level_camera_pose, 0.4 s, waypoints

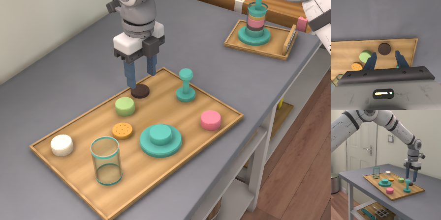R -64 617 807, -1 100 0, 68 1 73, 54. Camera 675, -1 67 74, 100 1 0
R484654452499600500568501573054

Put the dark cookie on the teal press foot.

R483656452499600500568501573054
